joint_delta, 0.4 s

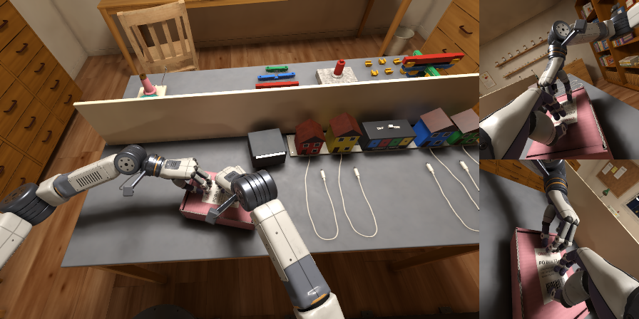R joints 85 53 -75 97 -85 64 168, 586 -188 84, 3 1 -100, 58 81 2, 30, tips 15 25 124, 24 69 125, 6 70 125, -10 40 66, -22 39 60. L joints 71 23 -68 85 106 -41 -24, 575 -107 87, -4 -55 -83, -32 80 -51, 10, tips 16 -34 123, 24 -58 125, 6 -59 124, -10 -42 57, -22 -41 52. Torso joints 525. Base. Camera 335 -335 696, 51 21 -83, 30 -95 -5

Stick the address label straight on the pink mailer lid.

R492501498498499492495502t501499501i501500500m500500500r500500500l500500500 L499497501493503497494509t498506503i500496501m501497500r500501508l500502507
